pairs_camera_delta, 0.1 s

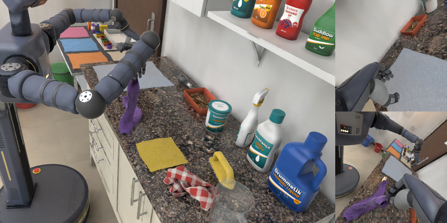R -142 -149 1155, -12 82 56, -41 -56 72, 0, tips 14 40 124, 21 50 125, 4 49 126, -13 47 122, -28 49 109. L -204 -358 1623, -12 82 56, -99 -7 -12, 45, tips 15 -17 124, 21 -76 125, 4 -77 125, -13 -77 122, -28 -78 109. Base. Camera 1509, 12 -82 -56

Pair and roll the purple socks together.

R: position x=+1 y=-1 z=+19 rotation rx=+0.1 ry=+0.1 rz=+0.0 thumb thumb_x=+5 thumb_y=+35 thumb_z=-19 index index_x=-3 index_y=-21 index_z=-11 middle middle_x=+1 middle_y=-12 middle_z=-6 ring ring_x=+0 ring_y=+1 ring_z=+0 little little_x=+0 little_y=+0 little_z=+0 | L: position x=+0 y=+0 z=+0 grip=-1 thumb thumb_x=+0 thumb_y=+0 thumb_z=+0 index index_x=+0 index_y=-1 index_z=+0 middle middle_x=+0 middle_y=+0 middle_z=+0 ring ring_x=+0 ring_y=+0 ring_z=+0 little little_x=+0 little_y=+1 little_z=+0 | base forward=+0 left=+0 turn_left=+0.0
